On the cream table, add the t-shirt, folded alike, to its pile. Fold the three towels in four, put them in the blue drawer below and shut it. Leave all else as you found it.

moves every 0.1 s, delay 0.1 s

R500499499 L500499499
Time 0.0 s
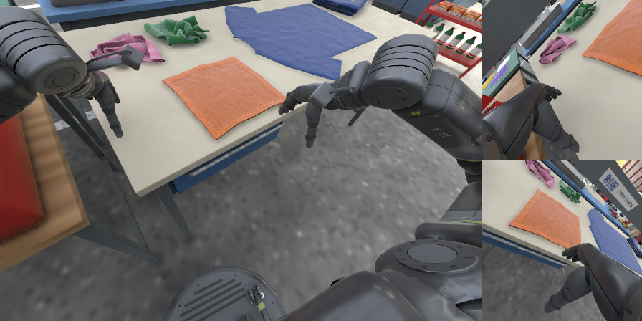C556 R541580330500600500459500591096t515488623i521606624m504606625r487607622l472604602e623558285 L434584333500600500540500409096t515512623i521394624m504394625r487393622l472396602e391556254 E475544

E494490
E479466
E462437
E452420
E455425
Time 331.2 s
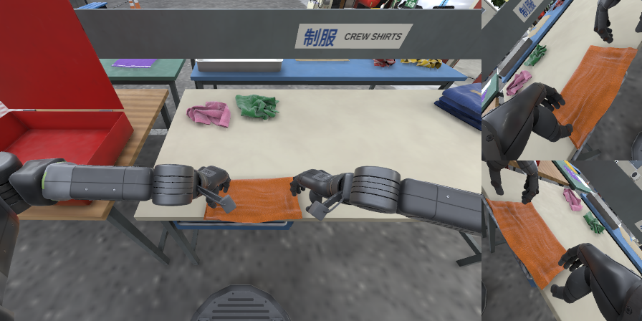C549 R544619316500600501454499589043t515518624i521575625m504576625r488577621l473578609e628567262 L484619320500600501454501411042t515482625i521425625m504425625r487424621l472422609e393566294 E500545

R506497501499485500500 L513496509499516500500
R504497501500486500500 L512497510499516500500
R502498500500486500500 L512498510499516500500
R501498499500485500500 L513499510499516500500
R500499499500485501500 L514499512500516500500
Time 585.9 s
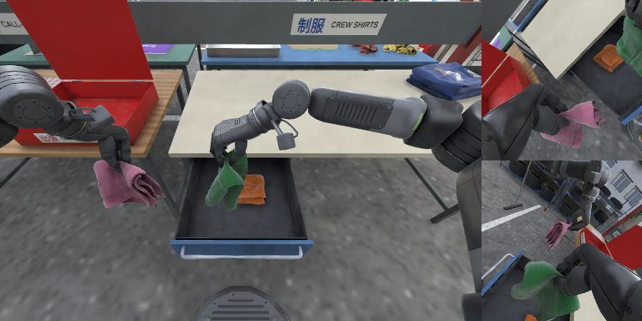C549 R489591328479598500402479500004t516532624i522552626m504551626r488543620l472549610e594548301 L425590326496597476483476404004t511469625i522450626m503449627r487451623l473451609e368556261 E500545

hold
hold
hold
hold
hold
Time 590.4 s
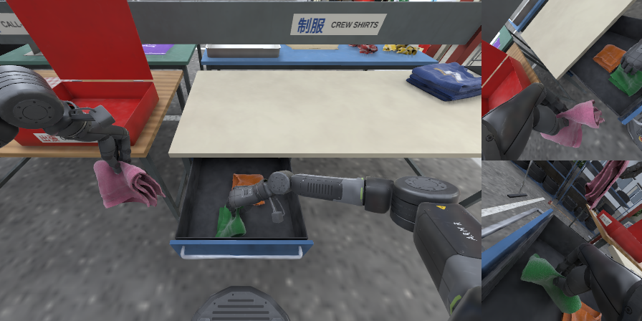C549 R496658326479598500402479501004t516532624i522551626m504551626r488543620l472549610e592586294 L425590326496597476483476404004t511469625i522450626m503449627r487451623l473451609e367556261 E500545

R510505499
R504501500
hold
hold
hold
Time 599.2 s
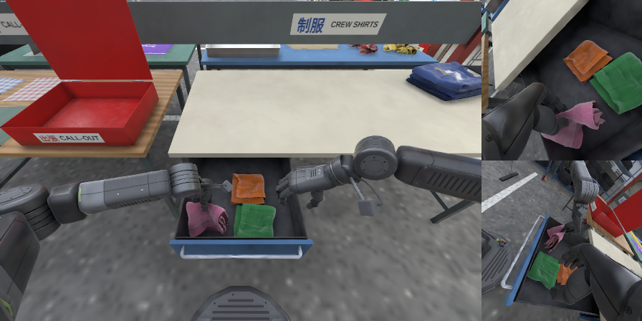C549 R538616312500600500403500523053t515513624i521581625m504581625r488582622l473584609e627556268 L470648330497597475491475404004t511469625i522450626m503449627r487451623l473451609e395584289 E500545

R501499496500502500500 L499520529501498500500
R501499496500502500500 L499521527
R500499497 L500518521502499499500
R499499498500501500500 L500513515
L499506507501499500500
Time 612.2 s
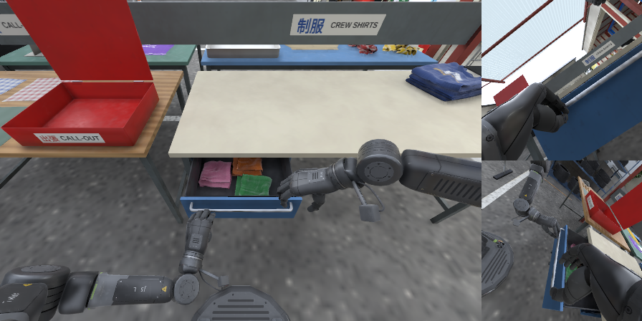C549 R538615311500600500404499527053t515513624i521581625m504581625r488582622l473584609e628555267 L474656324513555582491583446000t515459623i521449625m504452624r488451621l473447610e397612262 E500545

L503500528502497499500t501497499
L503500527502497500500
L503500528502497500500
L503500528502498500500e513501514
L503500528502498500500e513500514
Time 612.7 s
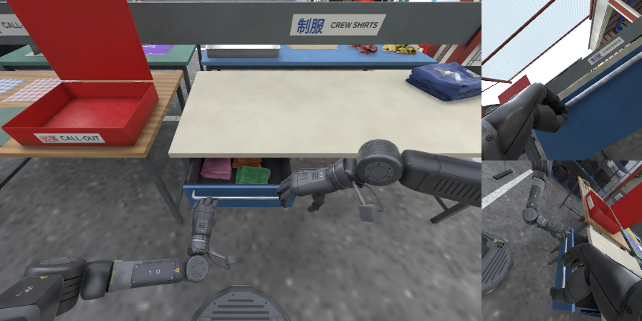C549 R538616311500600500404499527053t515513624i521581625m504581625r488582622l473584609e628556267 L475657338508551586495586449000t515459623i521449625m504453623r488450621l473447610e404615268 E500545

L503500528502498500500e514500513
L502500527501498500500e514501511
L502500527501498500500e513500511
L502500527501498500500e514500512
L502500528501498500500
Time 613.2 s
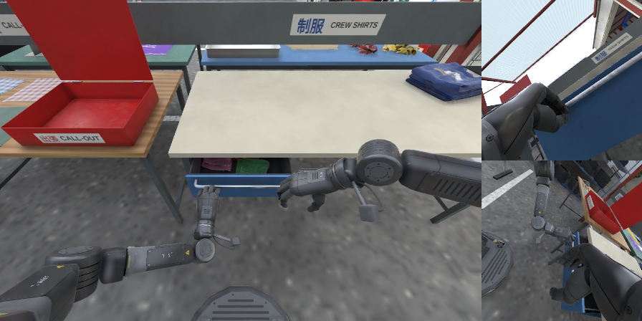C549 R538616311500600500404499527053t515513624i521581625m504581625r488582622l473584609e628556267 L476657350505549587497587451000t515459623i521449625m504453623r488449622l473447610e410615272 E500545

L503500528501498500500
L503500528501498500500
L502500526500498500500
L502499522
L501499517500499500500
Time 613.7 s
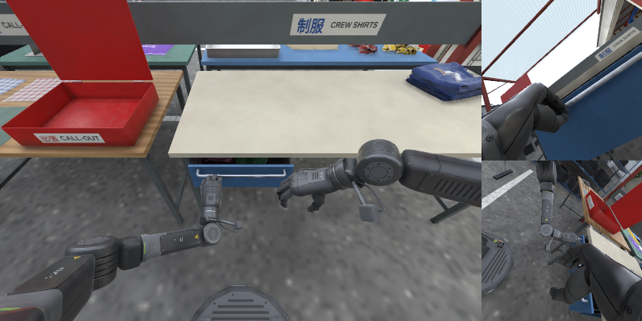C549 R538616311499600500404499527053t515513624i521581625m504581625r488582622l473584609e628555267 L477657364501547588499588453000t515459623i521449625m504453624r488449622l473447610e418615278 E500545

L501500510
hold
hold
hold
L500499503
L500499505
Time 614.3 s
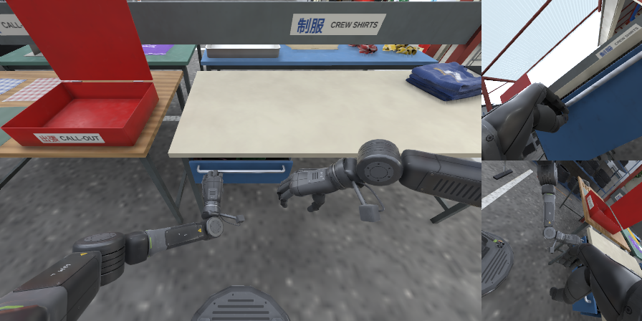C549 R538616311499600500404499527053t515513624i521581625m504581625r488582622l473584609e628555267 L478657367500547588499588453000t515459623i521449625m504453624r488449622l473447610e420615279 E500545

L500500507
L500500509
L500500510501500500500
L500499511
L500499511
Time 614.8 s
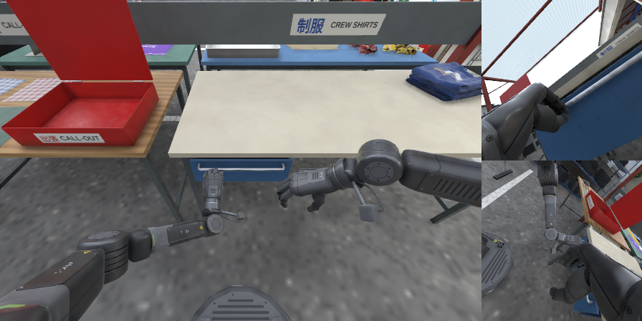C549 R538616311499600500404499527053t515513624i521581625m504581625r488582622l473584609e628555267 L478657371500546589499589454000t515459623i521449625m504453623r488449622l473447610e422614280 E500545

L500499510t500497499
L500499510
L500500510i500502499
L500500510
L500499510
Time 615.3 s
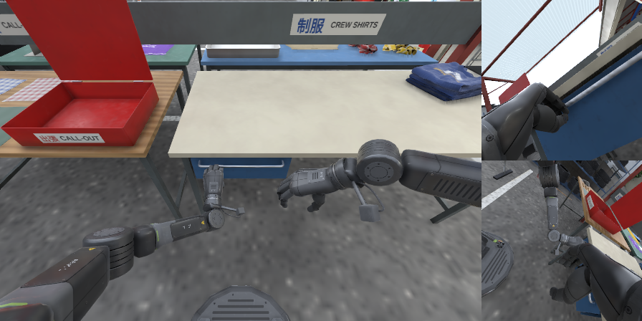C549 R538616311499600500404499527053t515513624i521581625m504581625r488582622l473584609e628555267 L478657375500546589499589454000t515459623i521449625m504452624r488449622l473447610e425614282 E500545

L500499510501501499500
L500499510i500502500
L500499508
L500499506
L500499504
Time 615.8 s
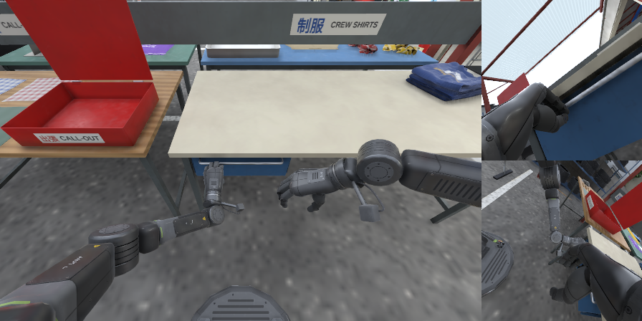C549 R538616311499600500404499527053t515513624i521581625m504581625r488582622l473584609e628555267 L478657379501545589500589455000t515459623i522450626m504453623r488449622l473447610e427613283 E500545

hold
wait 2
L500500502
L500500503
L500500505
L500499506501500500500
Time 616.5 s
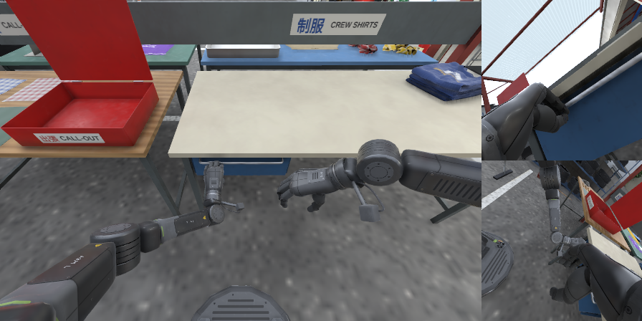C549 R538616311499600500404499527053t515513624i521581625m504581625r488582622l473584609e628555267 L478657379501545589500589455000t515459623i522450626m504453623r488449622l473447610e428613283 E500545

L500499506
L499499505
L499500505
L499500505
L499500505
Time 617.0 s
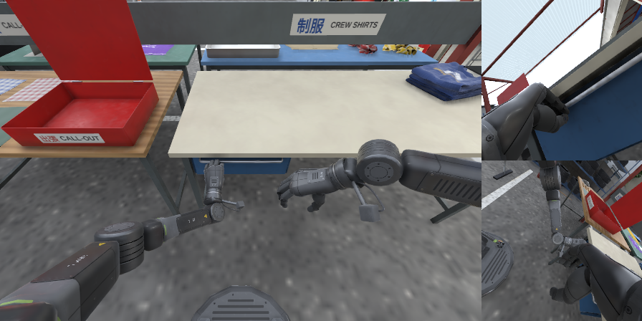C549 R538616311499600500404499527053t515513624i521581625m504581625r488582622l473584609e628556267 L478657381500544590500590456000t515460624i522450625m505453623r488449622l473447610e430613285 E500545

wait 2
L499500506
L499500507
L499500508
L499500509500501500500
Lt500496499
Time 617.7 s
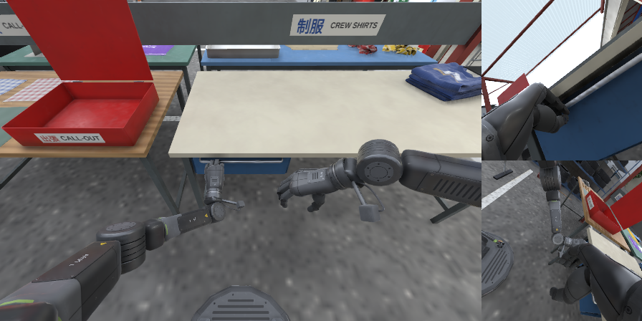C549 R538615311499600500404499527053t515513624i521581625m504581625r488582622l473584609e628556267 L478657382500543590500590457000t515461624i521452625m505455622r488450621l473447610e431613285 E500545

Lm499496503
Lt500496499i500499500
hold
hold
R500500501t500494500i500506500m500505500r500505500l500505500 L498501503499500500500t500501500i501493502m499490504r499493502l499496501
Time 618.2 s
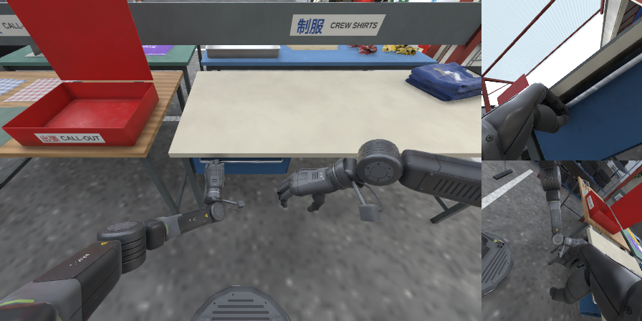C549 R538615311499600500404499527053t515513624i521581625m504581625r488582622l473584609e628556267 L478657382501543590500590457000t514461624i521452625m504455622r488451621l473447610e431613285 E500545

Rt500489500i500511500m500511500r500511500l500507500 L498501496t499522503i502473505m498472507r498476505l496478502e493498500
R500500500t500484500i500516500m500516500r500515500l500510498 L497500486t500542502i502456503m498451506r499453503l497463499
R501499498t500483500i500514501m500517500r500514500l500512495 L497496478t500548498i502452500m498447502r497452500l501461494
Rt500485499i500514499m500515500r500512500l500513494 L497493475500500500500t501533495i500456495m500453497r501460496l502475493
R501499497r500508500 L498497473i498471492m502473494r502480495l502487495
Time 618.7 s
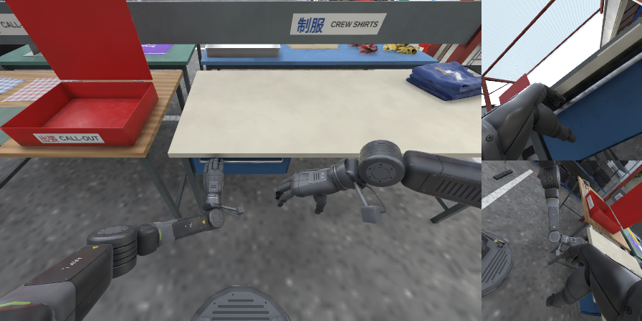C549 R539616310499600500404499527095t515492624i521601626m504602626r488600622l473598606e628555265 L477657373500544590500590456091t514508624i523403627m502400627r485400623l471405607e424614281 E500545

R501500497r500507500 L498499472498501500500i498489496m502491497r502493498l501493497
R502499497 L498498472497501500500t500501500i499497499m501501500
R502499497500501499500 L496497473497502500500i500501500l501496498
R501499497i500501500 L495497473496503500500i500499500r500501500e478496491
R501499497500501500500 L494495473496503500500t501499500e477494492
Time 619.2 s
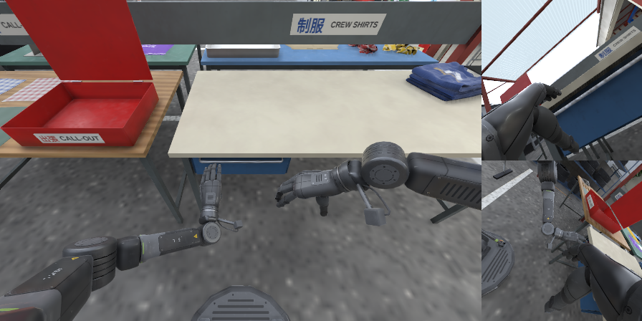C549 R540616309500600500404500528096t515488623i521605624m504606626r488607622l472604602e629555264 L476656359503549587498587451096t514513623i521395624m504393625r488393621l472397603e413614275 E500545

R501499498 L494494474496503500500m500501500e477494491
R502499498500501500500 L493494474496503500500e477495490
R502499498 L492492474495503500500
R502499498500501500500 L490491474495503500500
R502499498500501500500 L490491475496503501500
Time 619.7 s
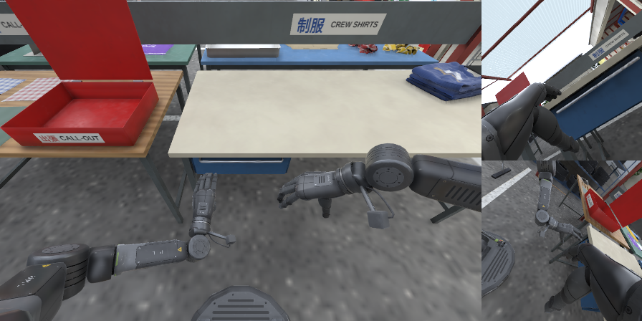C549 R542616308500600500404500529096t515488623i521604625m504606626r488607622l472604602e630555262 L473653345507556582495583444096t515512623i521394624m504394625r488393621l472397603e401611270 E500545

R502499498500501500500 L489491475496502501500
R502499498500501500500 L489490475496502500500
R502499498500501500500 L487488475496503500500e477486490
R502499498500501500500 L487488477496503500500e478484491
R502499499500501500500 L489490482496502500500
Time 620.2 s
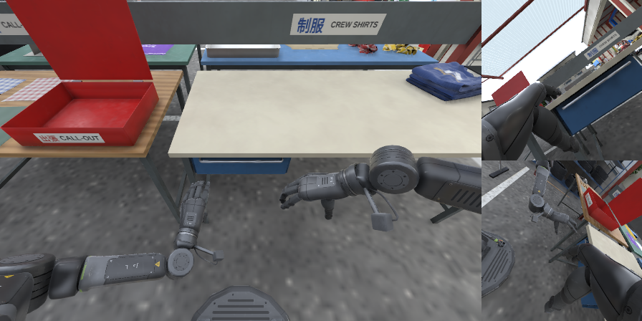C549 R543615307500600500405500531096t515488623i521604625m504606626r488607622l472604602e631555260 L467647332510562578491578438096t515512623i521394624m504394625r488393621l472397603e389604264 E500545

L492493486497502500500
R500500499 L496496493
hold
hold
hold
hold
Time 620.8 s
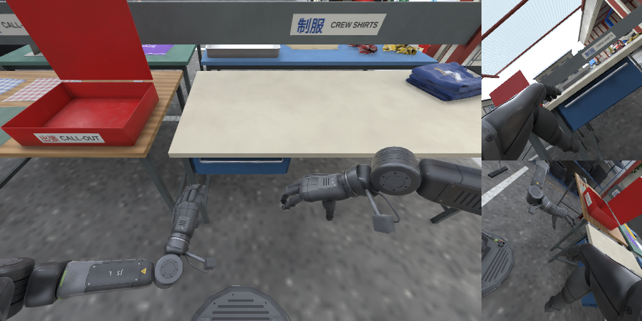C549 R543616307500600500405500531096t515488623i521604625m504606626r488607622l472604602e631555259 L465646329511564576490577437096t515512623i521394624m504394625r488393621l472397603e386602262 E500545

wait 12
R500500501
hold
hold
R500499500
hold
hold
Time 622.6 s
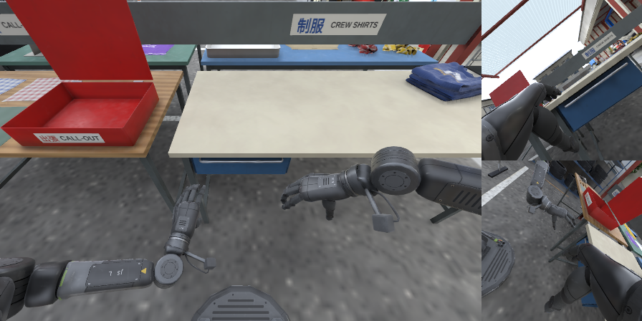C549 R544616307500600500405500531096t515488623i521604625m504606626r488607622l472604602e631555259 L465646329511564576490577437096t515512623i521394624m504394625r488393621l472397603e386602262 E500545

hold
hold
hold
hold
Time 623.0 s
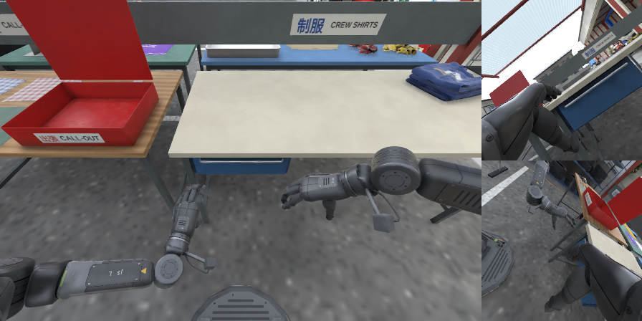C549 R544616307500600500405500531096t515488623i521604625m504606626r488607622l472604602e631555259 L465646329511564576490577437096t515512623i521394624m504394625r488393621l472397603e386602262 E500545

hold
hold
hold
hold
hold
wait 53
done
